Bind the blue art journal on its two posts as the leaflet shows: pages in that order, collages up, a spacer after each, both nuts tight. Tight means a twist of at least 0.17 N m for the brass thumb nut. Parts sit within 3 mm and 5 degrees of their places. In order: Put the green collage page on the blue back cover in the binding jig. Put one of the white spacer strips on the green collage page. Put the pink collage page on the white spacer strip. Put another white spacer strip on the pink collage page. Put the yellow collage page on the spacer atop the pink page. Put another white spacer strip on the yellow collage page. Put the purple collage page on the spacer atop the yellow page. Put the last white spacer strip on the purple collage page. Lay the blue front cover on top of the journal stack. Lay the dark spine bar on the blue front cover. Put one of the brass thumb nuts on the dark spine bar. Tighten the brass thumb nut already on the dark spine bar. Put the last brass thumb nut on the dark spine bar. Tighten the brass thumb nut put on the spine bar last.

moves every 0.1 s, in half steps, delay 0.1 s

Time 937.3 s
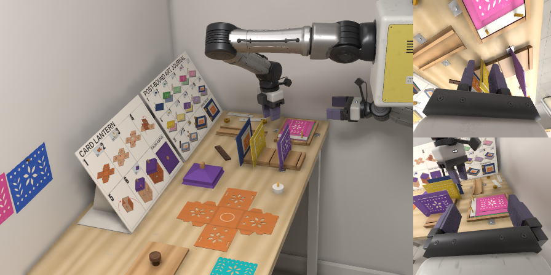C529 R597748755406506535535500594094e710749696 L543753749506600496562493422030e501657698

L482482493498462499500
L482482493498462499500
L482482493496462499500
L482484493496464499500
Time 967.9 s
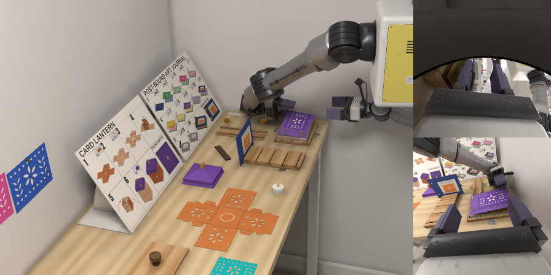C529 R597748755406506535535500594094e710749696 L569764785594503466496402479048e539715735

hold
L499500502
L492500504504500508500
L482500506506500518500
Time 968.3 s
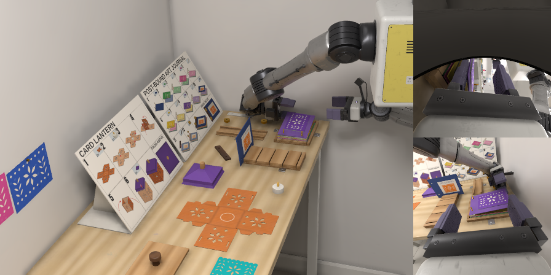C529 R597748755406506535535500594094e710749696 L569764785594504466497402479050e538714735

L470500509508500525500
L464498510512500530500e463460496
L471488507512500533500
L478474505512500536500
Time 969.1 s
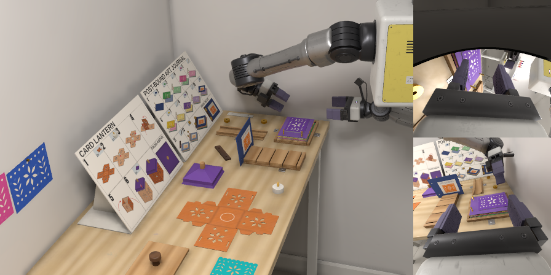C529 R597748754406506535535500594094e710749696 L559756787581551470539416462050e520695729

L460494501520524516500
L458498502520526513500
L456500500521528512500
L456500500521528512500
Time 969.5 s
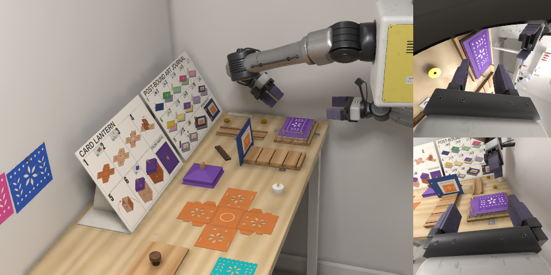C529 R597748755406506535535500594094e710749696 L550755788568565465539428443050e519691729

L455500502521528512500
L455500502520528513500
L456500503520528513500
L456502503521528512500
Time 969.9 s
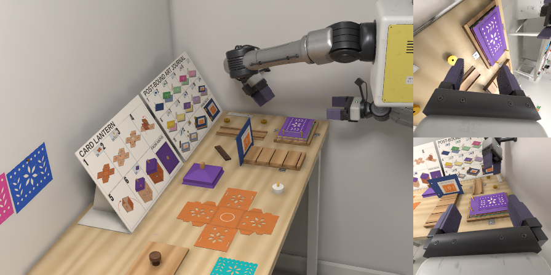C529 R597748755406506535535500594094e710749696 L540755788553576464531442425076e518689729

L457504506521528512500
L457506509520528513500
L459508513520528513500
L461510517521528512500e499490504
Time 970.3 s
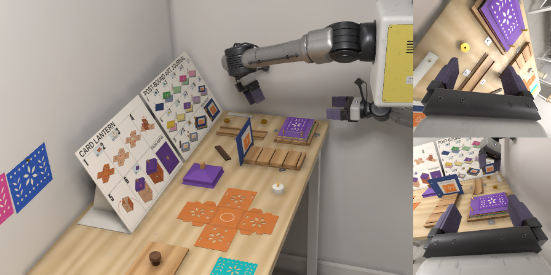C529 R597748755406506535535500594094e710749696 L531756790538586466518457411086e517687729

L462514518521526512500e499492507
L463516524521526512500
L464518525520528513500
L464518525520528513500
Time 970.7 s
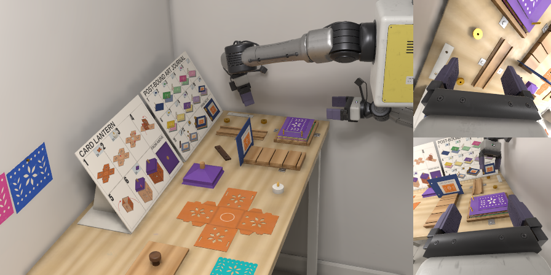C529 R597748755406506535535500594094e710749696 L522759794524594474501473404086e518686730

L463518527521528512500
L463516527521528512500
L465516528521528512500
L466518526521526512500
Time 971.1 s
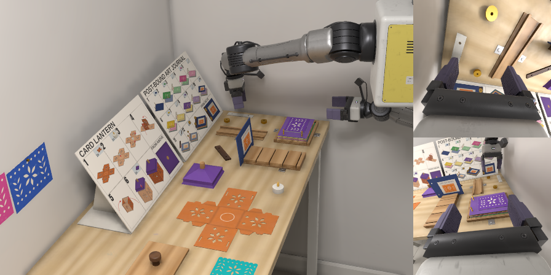C529 R597748755406506535535500594094e710749696 L514763800511598485482488402086e519687731

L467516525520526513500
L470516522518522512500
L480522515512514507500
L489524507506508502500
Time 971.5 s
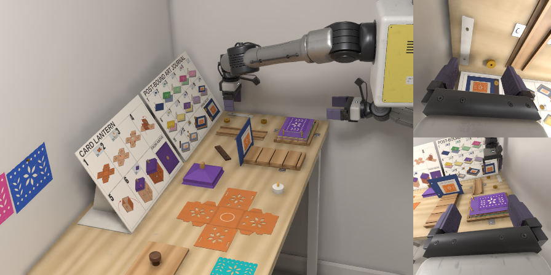C529 R597748755406506535535500594094e710749696 L508767805501600498465499406086e520689732

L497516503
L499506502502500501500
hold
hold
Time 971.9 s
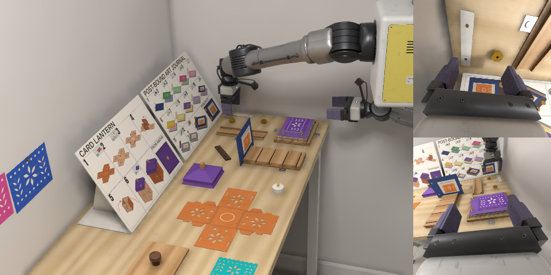C529 R597748755406506535535500594094e710749696 L507770806500600500463500407086e520690732

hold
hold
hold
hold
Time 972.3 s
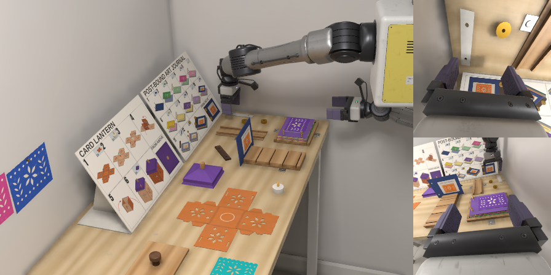C529 R597748755406506535535500594094e710749696 L507770806500600500463500407086e520690732

hold
L512516502500500500496
L522532505
L527544504
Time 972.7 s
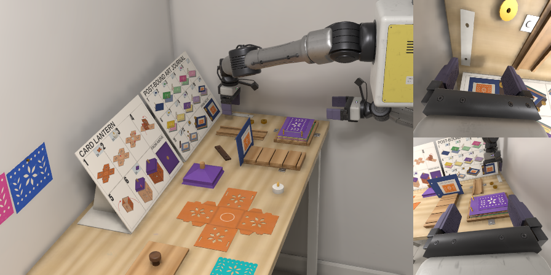C529 R597748755406506535535500594094e710749696 L508772806500600500463500407086e522692733

L525544504
L513532503
L503518503
L499510502
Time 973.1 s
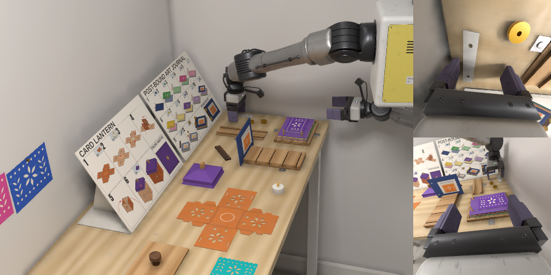C529 R597748755406506535535500594094e710749696 L512780807500600500463500407082e526696736

L500508500
L500506500
hold
hold
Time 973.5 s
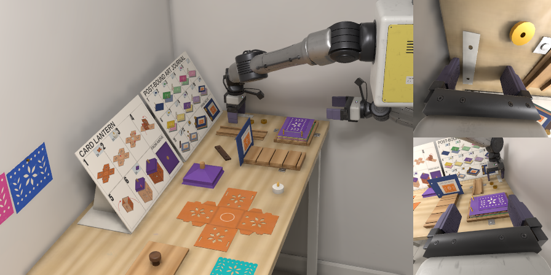C529 R597748755406506535535500594094e710749696 L512781807500600500463500407082e526697736

hold
L500502497
L500500497500500500460
L501500498500500500460
L500500500500500500460
hold
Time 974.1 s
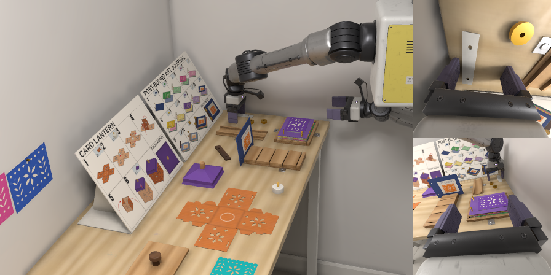C529 R597748755406506535535500594094e710749696 L512781807500600500463500407082e526697736

hold
L500500500500500500460
L500500500500500500460
L500498500500500500460
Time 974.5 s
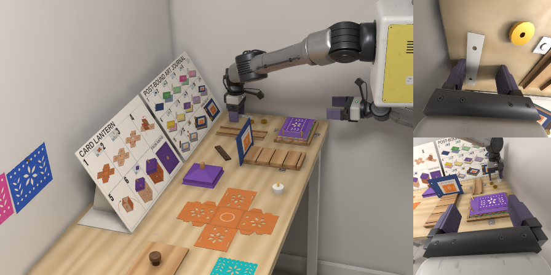C529 R597748755406506535535500594094e710749696 L512781807500600500463500407052e526697736

L500498500500500500460
L500500500500500500460
L500500500500500500460
L500500500500500500460
hold
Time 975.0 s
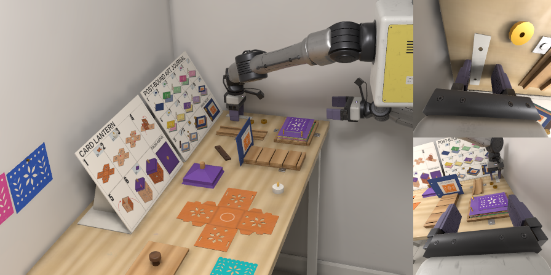C529 R597748755406506535535500594094e710749696 L512781807500600500463500407042e526697736

L500500500500500500460
hold
hold
hold
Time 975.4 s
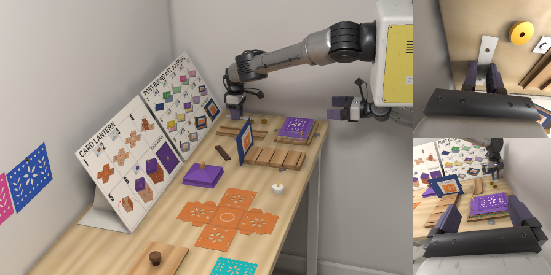C529 R597748755406506535535500594094e710749696 L512780807500600500463500407021e526697736

hold
L500496500
L503476497
L510456490
L534458468e455456461
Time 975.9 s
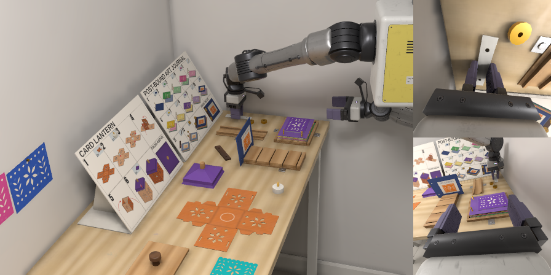C529 R597748755406506535535500594094e710749696 L513777806500600500463500407021e522694733

L560470441500498500500
L576480425
L581484422
L581484424
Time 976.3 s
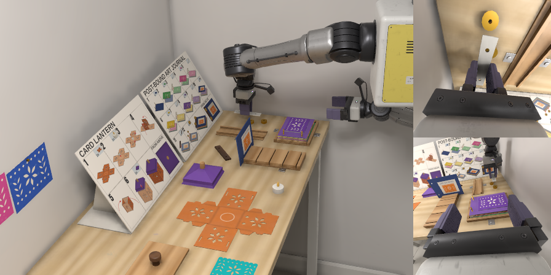C529 R597748754406506535535500594094e710749696 L526771794499600501464500407021e512684722

L580484426498498499500
L581486424
L581486422
L581486424
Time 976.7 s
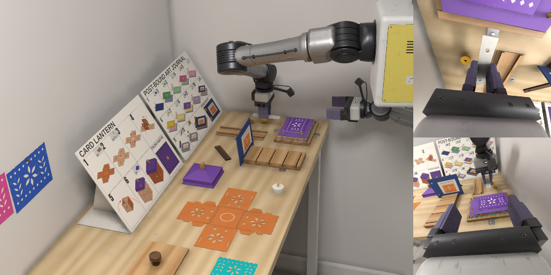C529 R597748755406506535535500594094e710749696 L544767777499600500465500406021e508680715

L577486426498498499500
L570492436
L558502447
L540514463
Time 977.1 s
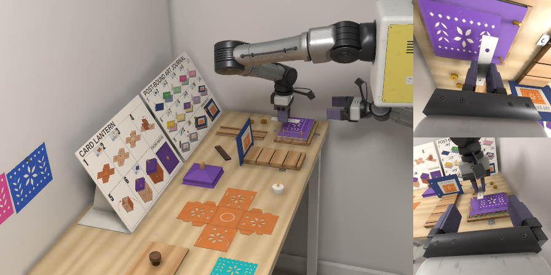C529 R597748755406506535535500594094e710749696 L560764762500600500466500406021e507680713

L522520479
L509514492
hold
hold
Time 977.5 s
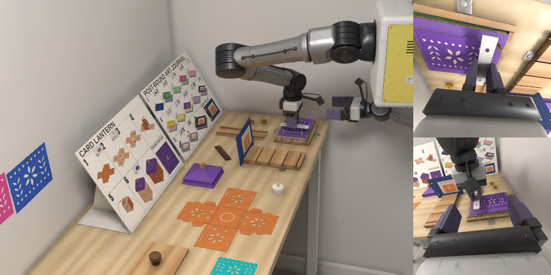C529 R597748755406506535535500594094e710749696 L564767758500600500466500406021e508682714

hold
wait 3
L494500485
L490500471
L490502471500498500500
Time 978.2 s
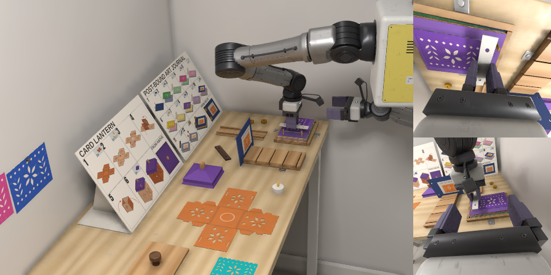C529 R597748755406506535535500594094e710749696 L563767755500600500466500406021e507680712

L494502479
L498502490
L500502497
L501506498
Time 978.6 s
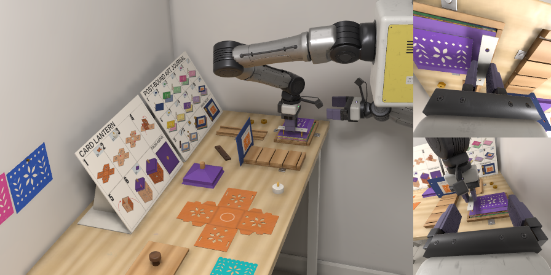C529 R597748755406506535535500594094e710749696 L562768753500600500467500406021e506679711

L500510500
L500512500
L500510500
hold
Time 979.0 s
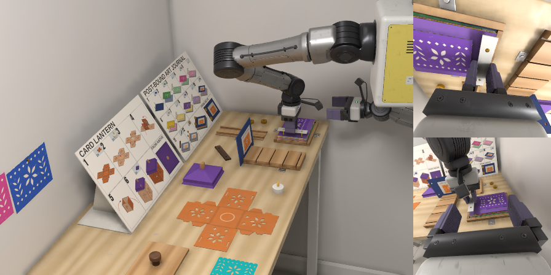C529 R597748755406506535535500594094e710749696 L562770753500600500467500406021e507680711

hold
hold
L500512500
L500522500500500500510
L501516498500500500509
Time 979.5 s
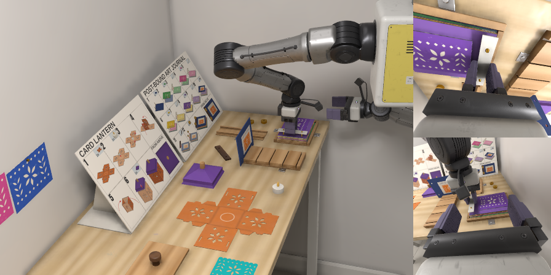C529 R597748755406506535535500594094e710749696 L562772752500600500467500406021e507682711

L500504500
hold
hold
hold
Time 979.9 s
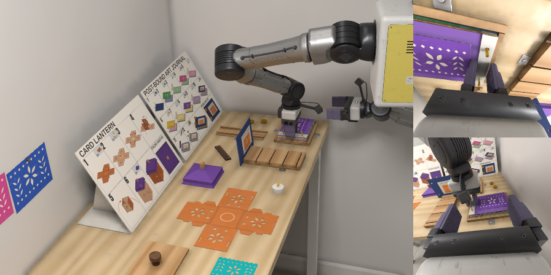C529 R597748755406506535535500594094e710749696 L562773752500600500467500406030e507682711

L500496500
L497474500
L494454501500496500500
L484458500498482499500
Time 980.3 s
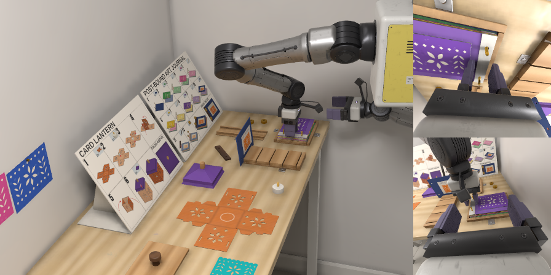C529 R597748755406506535535500594094e710749696 L562769752500600500467500406030e506679710

L476472498498470499500
L471480497498464499500
L468482498497462497500
L467482499497462497500
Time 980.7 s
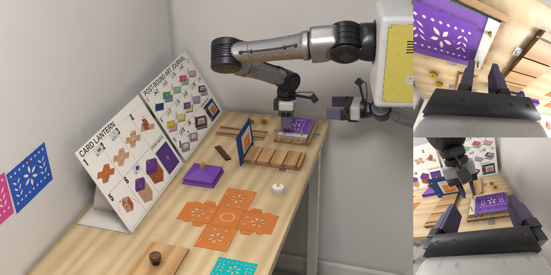C529 R597748755406506535535500594094e710749696 L556763752501600499489499401030e504672707

L467482499498464499500
L468482498497464500500
L468482498496462499500
L467482499497462497500
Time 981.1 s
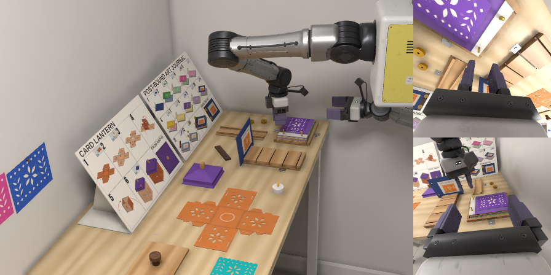C529 R597748755406506535535500594094e710749696 L549759752502600497517497402030e503666703

L467482499498464499500
L468482498497464500500
L470482499498462499500
L470480499497462497500
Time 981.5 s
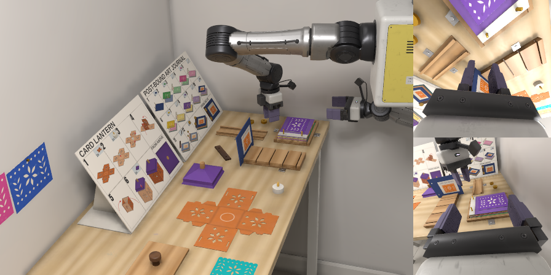C529 R597748755406506535535500594094e710749696 L542755751504600496544495411030e502660699

L467480499497464497500
L469482501498464499500
L470482499497464500500
L468482498496462499500e498486480
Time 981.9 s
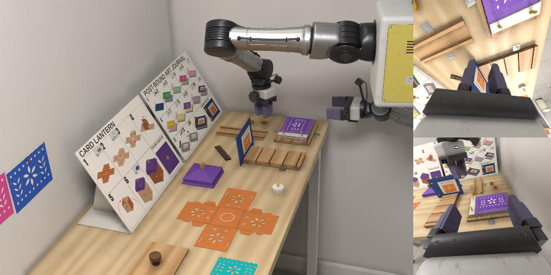C529 R597748755406506535535500594094e710749696 L536751751507600496568493427030e501655696

L467482499497462497500e498484478
L469482501498464499500
L468482498497464500500
L471484497498466499500
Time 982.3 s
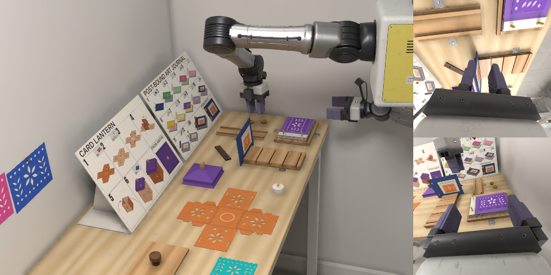C529 R597748755406506535535500594094e710749696 L528747751509600496585491449030e501651692

L474488497498470499500
L483506496498480499500
L491518495
L497516495500498500500
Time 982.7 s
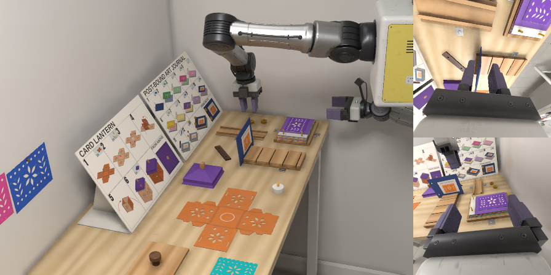C529 R597748755406506535535500594094e710749696 L524746751510599497593489466030e501650691

hold
hold
hold
hold
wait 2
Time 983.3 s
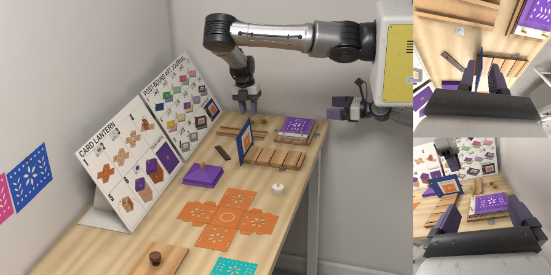C529 R597748755406506535535500594094e710749696 L523748750510599497594489466030e501650691

L499516492
L498532483
L498542478
L497542475
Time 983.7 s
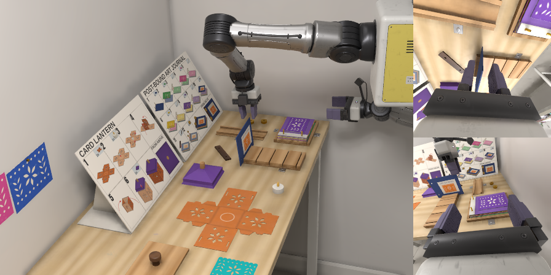C529 R597748755406506535535500594094e710749696 L523753747510599497594489466030e501651692

L496534479
L497522487
L498510493
hold
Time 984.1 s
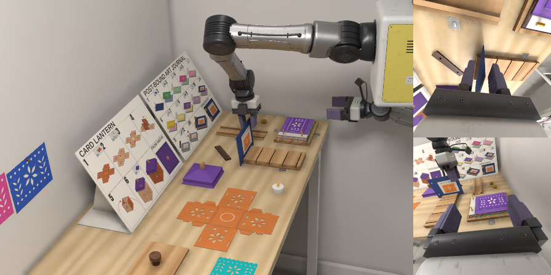C529 R597748755406506535535500594094e710749696 L522759744510599497594489466030e501652693

L500500500
L500500500500500500470
hold
hold
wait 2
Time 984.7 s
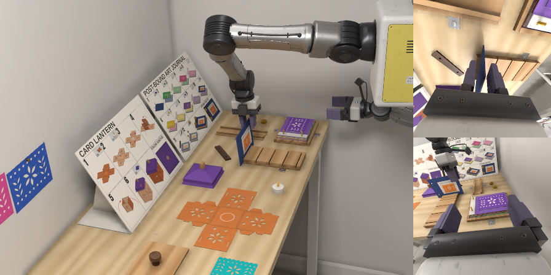C529 R597748755406506535535500594094e710749696 L522759744510599497594489466015e501652693

hold
hold
L499500502
L499496504
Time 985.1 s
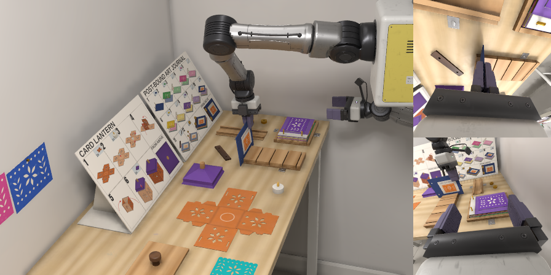C529 R597748755406506535535500594094e710749696 L523759744511599497594489467002e501652693

L500478513
L501454524
L504434539
L512424556
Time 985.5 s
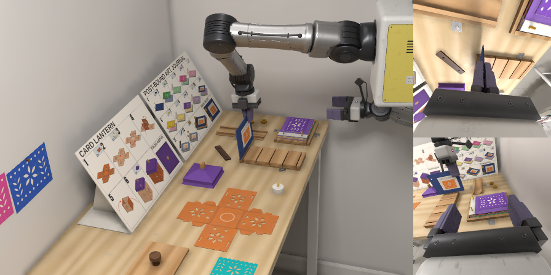C529 R597748755406506535535500594094e710749696 L523750749510599497594490466002e501650691

L516424569
L518424576
L521426579498500499500
L525432577498500496500
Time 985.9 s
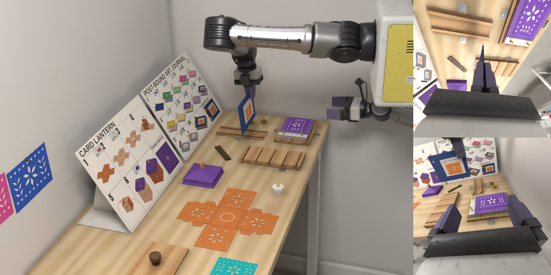C529 R597748755406506535535500594094e710749696 L527733765510599496593489466002e501653695

L540454568495502483500
L552480557494504469500
L556498545493504464500
L557504538493504464500
